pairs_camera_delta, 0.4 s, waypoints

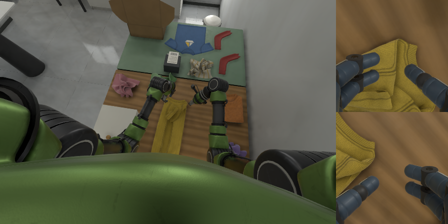R 174 -85 861, -7 -2 100, 76 -65 5, 30, tips 0 -24 146, 12 23 147, -12 23 147. L 0 -99 901, -3 38 93, 73 -63 28, 29, tips 0 24 145, 12 -23 147, -12 -23 146. Base. Camera 871, 0 -36 -93

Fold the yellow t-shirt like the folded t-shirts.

R: position x=+0 y=+0 z=+0 grip=+1 thumb thumb_x=+0 thumb_y=+0 thumb_z=+0 index index_x=+0 index_y=+0 index_z=+0 middle middle_x=+0 middle_y=+0 middle_z=+0 | L: position x=+2 y=+13 z=+37 rotation rx=-1.1 ry=-0.9 rz=+0.4 grip=-1 thumb thumb_x=+0 thumb_y=+0 thumb_z=+0 index index_x=+0 index_y=+0 index_z=-1 middle middle_x=+0 middle_y=+0 middle_z=+0
